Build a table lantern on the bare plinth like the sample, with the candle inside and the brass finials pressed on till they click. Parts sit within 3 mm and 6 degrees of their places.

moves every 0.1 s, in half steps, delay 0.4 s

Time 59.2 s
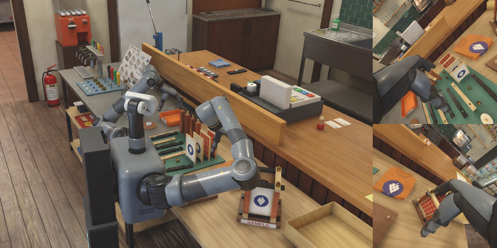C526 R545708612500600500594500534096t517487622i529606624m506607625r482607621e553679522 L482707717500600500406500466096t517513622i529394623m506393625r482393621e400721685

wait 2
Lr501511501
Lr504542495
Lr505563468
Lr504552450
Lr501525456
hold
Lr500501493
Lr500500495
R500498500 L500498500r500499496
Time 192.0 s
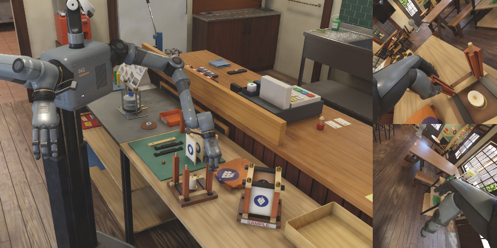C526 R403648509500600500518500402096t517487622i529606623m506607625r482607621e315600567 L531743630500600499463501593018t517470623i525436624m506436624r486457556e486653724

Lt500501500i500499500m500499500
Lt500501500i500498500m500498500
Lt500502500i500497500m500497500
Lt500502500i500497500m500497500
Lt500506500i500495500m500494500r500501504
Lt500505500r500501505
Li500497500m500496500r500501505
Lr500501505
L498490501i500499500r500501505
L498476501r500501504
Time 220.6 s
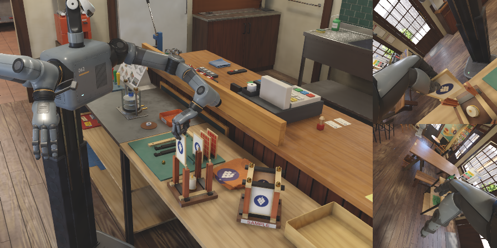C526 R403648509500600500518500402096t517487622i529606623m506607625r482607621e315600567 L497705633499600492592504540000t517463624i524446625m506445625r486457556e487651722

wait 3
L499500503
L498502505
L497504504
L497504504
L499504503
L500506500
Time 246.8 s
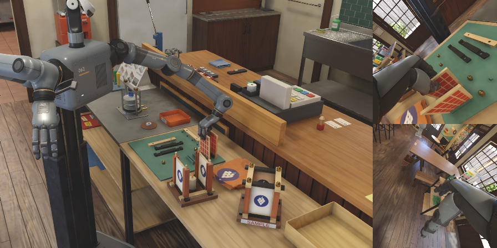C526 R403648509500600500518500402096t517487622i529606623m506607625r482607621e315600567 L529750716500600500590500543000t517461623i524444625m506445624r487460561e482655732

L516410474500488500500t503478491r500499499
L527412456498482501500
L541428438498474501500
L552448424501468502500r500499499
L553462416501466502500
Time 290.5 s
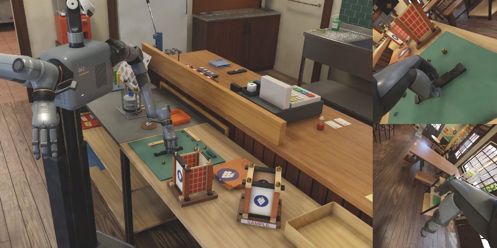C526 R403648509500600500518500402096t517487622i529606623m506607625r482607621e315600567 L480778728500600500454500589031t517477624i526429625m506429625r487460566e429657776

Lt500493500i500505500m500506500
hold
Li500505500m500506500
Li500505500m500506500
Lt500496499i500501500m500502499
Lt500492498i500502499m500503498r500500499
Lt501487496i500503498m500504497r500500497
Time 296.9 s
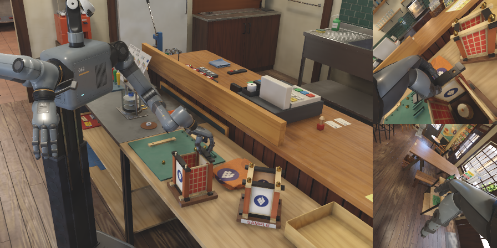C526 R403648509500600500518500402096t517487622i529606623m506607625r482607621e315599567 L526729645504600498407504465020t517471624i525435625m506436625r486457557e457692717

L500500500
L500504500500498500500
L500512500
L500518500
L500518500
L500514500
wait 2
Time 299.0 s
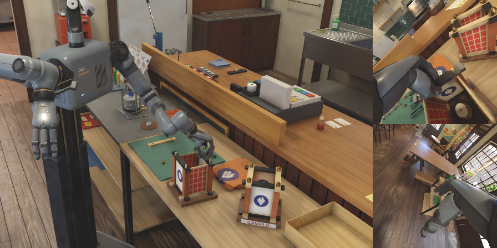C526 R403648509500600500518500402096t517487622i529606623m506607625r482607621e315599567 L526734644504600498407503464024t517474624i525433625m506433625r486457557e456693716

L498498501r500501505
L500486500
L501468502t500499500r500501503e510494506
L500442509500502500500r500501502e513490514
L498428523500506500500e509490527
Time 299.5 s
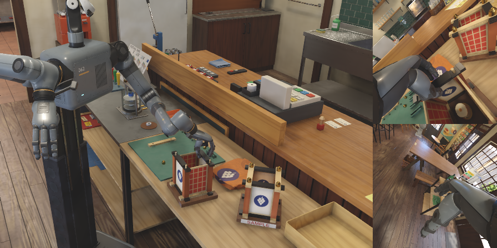C526 R403648509500600500518500402096t517487622i529606623m506607625r482607621e315599567 L526734644504600498407503464032t517478624i526430625m506429625r487458562e456693716

L493442555501516502500e494488561
L490470585502526504500e478484596
L488502599501532502500e462480614
L488526602501532502500e452474615
L485536601501532502500
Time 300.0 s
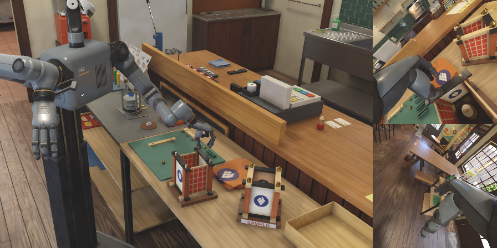C526 R403648508500600500518500402096t517487622i529606623m506607625r482607621e315600567 L525721648505600498405504468031t517477624i526430625m506429625r487460567e458691719

L480540596501532502500
L474542593503532501500
L471540592501530502500
L468542594501532502500
L463542594501532502500
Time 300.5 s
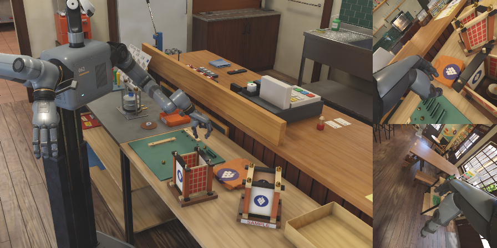C526 R403647509500600500518500402096t517487622i529606623m506607625r482607621e315600567 L522725675502600498400502497031t517477624i526430625m506429625r487460567e447685748

L460542591500532500500e452422557
L455542586500532500500e460422546
L450544585499532503500e464428535
L449542583499532503500e471434527
L446542580500532500500e481438520
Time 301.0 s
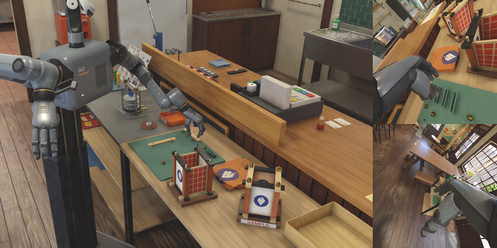C526 R403647509500600500518500402096t517487622i529606623m506607625r482607621e315600567 L514736701501600499404501527031t517477624i526430625m506429625r487460567e431668770

L441542580500532500500e487444515
L438542577498532501500
L438540573498532501500
L433540573500532500500
L430540570500532500500
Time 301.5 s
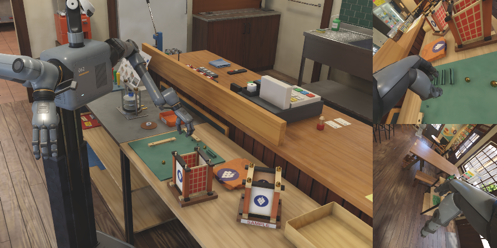C526 R403647509500600500518500402096t517487622i529606623m506607625r482607621e315600567 L500748724501600500416501555031t517477624i526430625m506429625r487460567e422649780

L428540566500530500500
L429542564500530500500
L439550557500526500500
L452556543500520500500
L472548525501510502500
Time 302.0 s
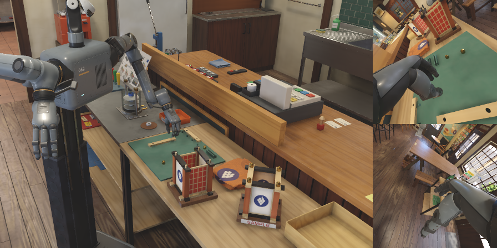C526 R403648509500600500518500402096t517487622i529606623m506607625r482607621e315599567 L482760744501600499437501578031t517477624i526430625m506429625r487460567e421640782

L491536509501504502500
L500518500
hold
L500500500
hold
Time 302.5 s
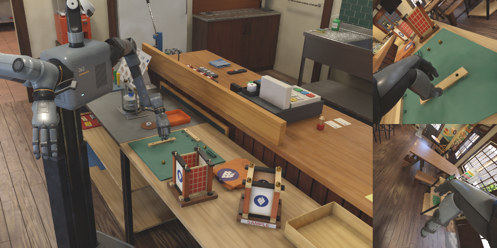C526 R403647509500600500518500402096t517487622i529606623m506607625r482607621e315599567 L469773755500600499452501588031t517477624i526430625m506429625r487460567e420646781

L500500500
L500500500
hold
hold
L500510500
L500520500
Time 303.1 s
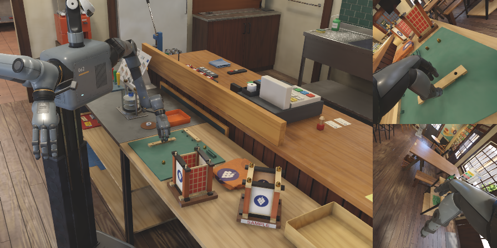C526 R402647509500600500518500402096t517487622i529606623m506607625r482607621e315599567 L469774755500600499452501588031t517477624i526430625m506429625r487460567e421648780

L500522500
L501518502
L500510500
L500504500
hold
hold
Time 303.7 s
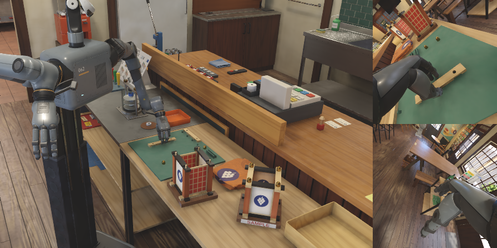C526 R403648509500600500518500402096t517487622i529606623m506607625r482607621e315599567 L469778755500600499452501588031t517477624i526430625m506429625r487460567e421651779

Lt500496500i500503500m500504500
Lt500494500i499506500m500506500
Lt500494500m500506500
Lt500493500i499506500m500506500
Lt500498499i500501499m500507499
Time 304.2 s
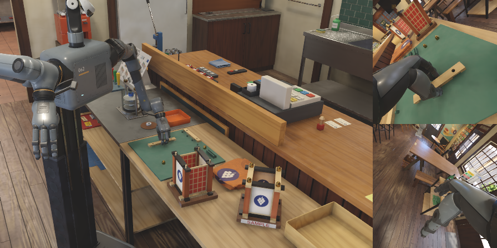C526 R402648509500600500518500402096t517487622i529606623m506607625r482607621e315599567 L469779755500600499452501588031t517477624i526430625m506429625r487460567e421653779

Lt500496499i500502500m500502499
Lt501491498i500503499m500503498r500500499
Lt501487497i500505499m500503498r500500497
Lt501486496i500506498m500505498
Lm500506498r500500497
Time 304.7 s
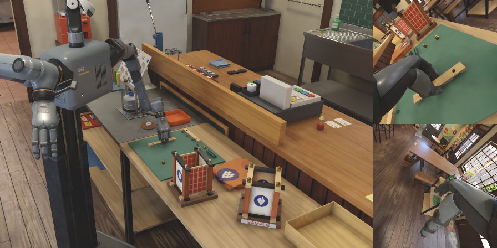C526 R403648509500600500518500402096t517487622i529606623m506607625r482607621e315599567 L469779755500600500452500588021t517473625i525435625m506435626r487460567e421653779

Lr500500497
Li499507498r500500497
Lr500500497
hold
Lr500499497
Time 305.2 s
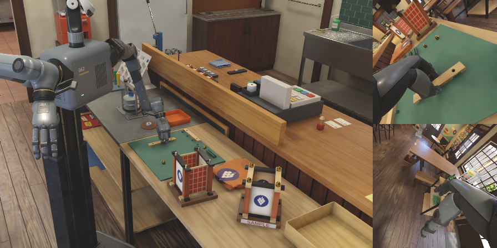C526 R403647509500600500518500402096t517487622i529606623m506607625r482607621e315599567 L469779755500600499452501588019t516471624i525435625m506436625r487460564e421653779

L500498500
L500486500
L503470496t502488497r500499499
L510452480
L523440460
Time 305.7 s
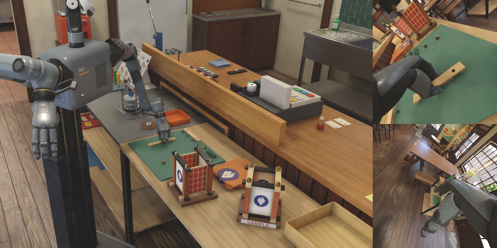C526 R403647509500600500518500402096t517487622i529606623m506607625r482607621e315599567 L469779755500600499452501588019t516471624i525435625m506436625r487459559e421653779

L537444439500502500500r500499499
L547452423500504500500
L552456415
L550458415498502501500
L545458415498504501500
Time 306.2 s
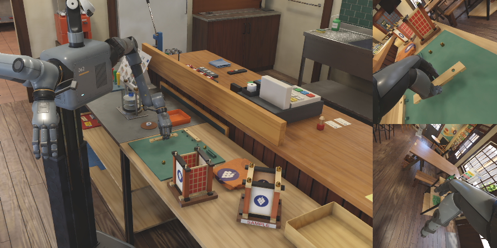C526 R402647509500600500518500402096t517487622i529606623m506607625r482607621e315599567 L471769751500600500452501588019t517471624i525435625m506436625r487458557e422644781

L540458414
L539456412500502500500
L537456413500502500500
L538456410499504498500
L537458411
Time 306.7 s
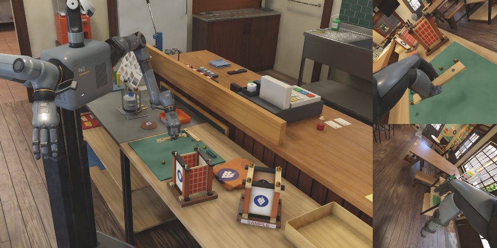C526 R403648509500600500518500402096t517487622i529606623m506607625r482607621e315599567 L484757729500600499455501589019t517471624i525435625m506436625r486457557e433637780

L534458410500502500500
L529456410500502500500
L529454408
L528454406497502499500
L525456405497504499500
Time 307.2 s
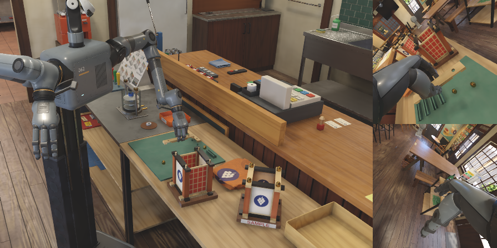C526 R403648509500600500518500402096t517487622i529606623m506607625r482607621e315599567 L495744702501600499458501591019t517471624i525435625m506436625r486457557e447633774

L520456404
L519456402500504500500
L518460404
L514474411499502498500
L511494423499502498500
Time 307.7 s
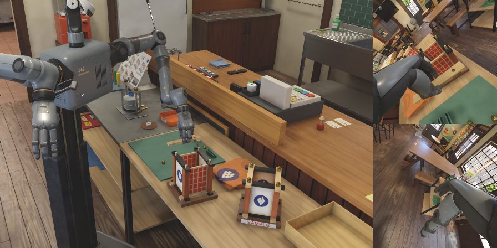C526 R403648509500600500518500402096t517487622i529606623m506607625r482607621e315599567 L502732676500600499460501592019t517471624i525435625m506436625r486457557e461632766

L506512453
L503524483
L500520500
hold
hold
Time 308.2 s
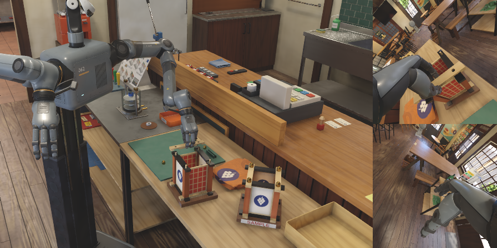C526 R403648509500600500518500402096t517487622i529606623m506607625r482607621e315599567 L505726652500600499462501593019t517471624i525435625m506436625r486457557e471640756

hold
hold
hold
hold
hold
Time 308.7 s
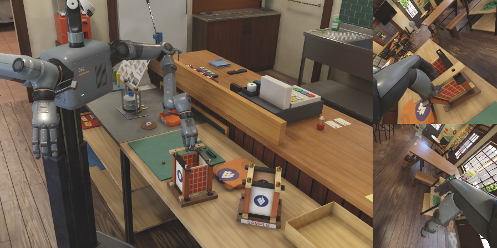C526 R403647509500600500518500402096t517487622i529606623m506607625r482607621e315599567 L505729652501600499462502593019t517471624i525435625m506436625r486457557e472644754

L501502502500502500500
L503504501
L504506498
L501506497
L500506500
L501506502
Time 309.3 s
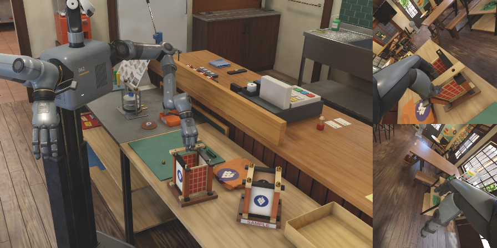C526 R403648509500600500518500402096t517487622i529606623m506607625r482607621e315599567 L505729652501600498462502593019t517471624i525435625m506436625r486457557e472644754

L500504500
L500502500
hold
hold
hold
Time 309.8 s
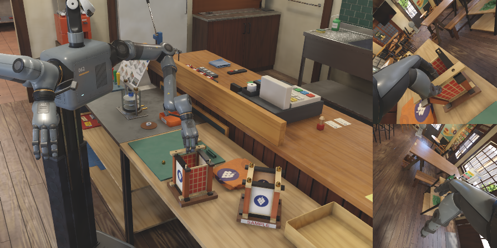C526 R403648509500600500518500402096t517487622i529606623m506607625r482607621e315599567 L506731652501600499463502593019t517471624i525435625m506436625r486457557e472645753

Lt500488497
L498504501
L498508501
L500508500
L500508500
L500508500500502500500
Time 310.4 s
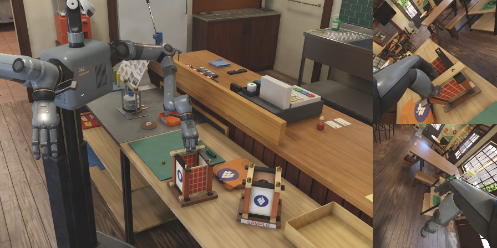C526 R403648509500600500518500402096t517487622i529606623m506607625r482607621e315599567 L506732652501600499463502593019t516471624i525435625m506436625r486457557e473646753

L500510500
L500500500
hold
hold
L500500500
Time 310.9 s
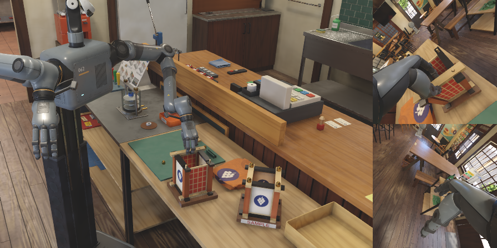C526 R402647509500600500518500402096t517487622i529606623m506607625r482607621e315599567 L506733652501600498464502593019t516471624i525436624m506436625r486457557e472647753

hold
Lt502488497m500507497
hold
hold
L500498500500498500500
hold
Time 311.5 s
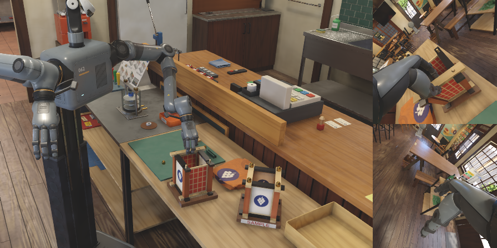C526 R403648509500600500518500402096t517487622i529606623m506607625r482607621e315599567 L506733652501600499464502593019t516472624i525436624m506436625r486457557e473647753

L500500500500498500500
L500502500
L498504501
L500508500
L500510500
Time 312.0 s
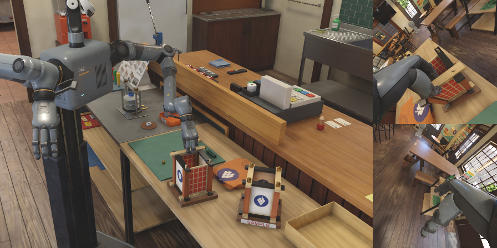C526 R403648509500600500518500402096t517487622i529606623m506607625r482607621e315599567 L506733652501600499463502593019t516472624i525436624m506436625r486457557e472647753

L500508500
L501506502
hold
hold
hold
